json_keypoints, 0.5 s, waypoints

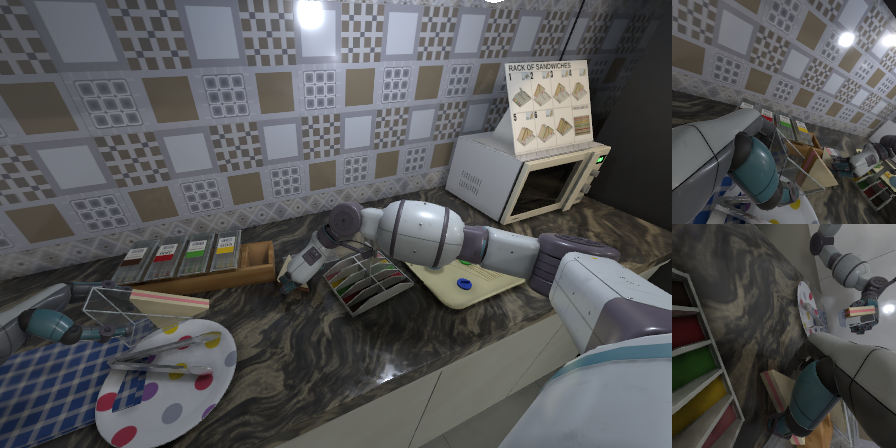R 694 -262 25, 57 8 -82, -26 96 -9, 46, tips 21 12 153, 22 103 154, 9 54 93. L 664 98 167, -18 -82 -55, -98 21 1, 51, tips 22 -21 153, 30 -93 155, 6 -93 155. Base. Head -34 35. Camera 176 -50 595, 68 -46 -57, -56 -83 0
{"right": {"points": [625.4, -272.0, 122.6, 702.6, -293.9, 27.4, 685.1, -230.1, 21.7], "thumb": [21.2, 11.8, 153.3], "index": [21.6, 103.3, 154.2], "middle": [8.9, 53.9, 92.9]}, "left": {"points": [685.8, 196.2, 232.9, 629.4, 105.6, 167.4, 699.1, 90.6, 166.8], "thumb": [21.9, -21.4, 153.3], "index": [29.6, -93.4, 154.7], "middle": [6.1, -92.8, 154.5]}, "base": [0.0, 0.0, 0.000], "head": [-0.598, 0.607]}

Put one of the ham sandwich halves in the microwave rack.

{"right": {"points": [625.3, -272.0, 122.7, 700.8, -287.7, 27.0, 686.7, -236.3, 22.4], "thumb": [21.3, 20.2, 153.3], "index": [21.6, 92.9, 154.2], "middle": [8.9, 53.9, 92.3]}, "left": {"points": [685.7, 196.2, 232.9, 636.4, 104.0, 167.4, 692.0, 92.1, 167.0], "thumb": [25.4, -60.5, 143.1], "index": [29.8, -67.5, 148.5], "middle": [5.9, -79.0, 151.3]}, "base": [0.0, -0.1, 0.000]}
